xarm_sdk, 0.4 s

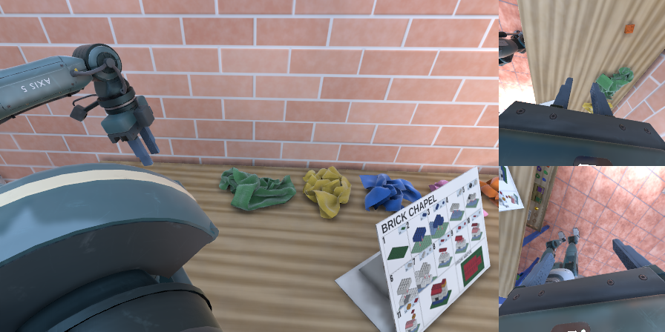R 330 -301 473, 0 0 -100, 0 -100 0, 110. L 180 597 342, 21 -5 -98, 63 77 9, 34. Base. Head 54 34. Camera 81 71 641, 49 67 -57, 81 -59 0
right.set_servo_cartesian([329.9, -301.2, 473.1, -180.0, 0.0, -0.1])
right.set_gripper_position(850)
left.set_servo_cartesian([179.7, 597.0, 342.1, 174.5, 11.3, 139.8])
left.set_gripper_position(266)
base.move(0.0, 0.0, 0.0)
head.move(53.9, 34.4)

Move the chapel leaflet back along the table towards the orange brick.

right.set_servo_cartesian([329.9, -301.1, 473.3, -180.0, 0.0, -0.1])
left.set_servo_cartesian([242.0, 547.5, 335.5, 171.4, 7.1, 122.7])
